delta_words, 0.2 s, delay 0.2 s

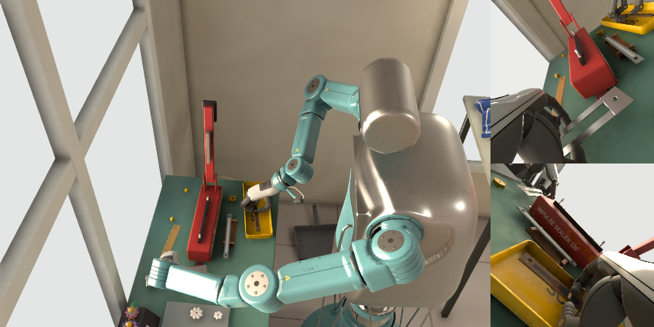R 31 1311 1104, -18 98 -1, -98 -18 -5, 5, tips 17 32 107, 19 59 107, 7 44 66. L -199 1306 848, 7 100 4, 23 2 -97, 18, tips 16 -24 106, 18 -69 108, 6 -45 63. Base. Camera 2119, 0 70 71, 100 0 0

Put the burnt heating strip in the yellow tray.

R right 7 down 1 tipaway 0 open 5t500497500i499503501m500500500 L right 0 tipaway 0 close 15t500494498i501509497m500500500
